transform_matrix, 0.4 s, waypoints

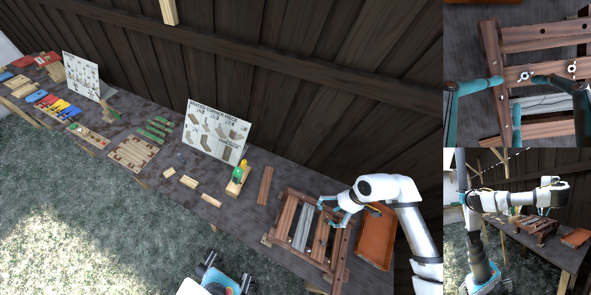R 573 -274 178, -1 0 -100, -80 60 0, 57, tips 0 -35 199, 31 17 200, -30 17 199. Base. Camera 160 27 987, 49 29 -82, 50 -87 -1
matrix: -0.602 -0.798 -0.007 0.573 -0.798 0.602 -0.003 -0.274 0.006 0.004 -1.000 0.178; gripper: 0.057; thumb: 0.000 -0.035 0.199; index: 0.031 0.017 0.200; middle: -0.030 0.017 0.199
base: 0.000 0.000 0.000

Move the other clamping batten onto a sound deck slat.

matrix: -0.864 -0.504 0.003 0.618 -0.504 0.864 0.003 -0.245 -0.004 0.001 -1.000 0.177; index: 0.031 0.018 0.200; middle: -0.031 0.017 0.199
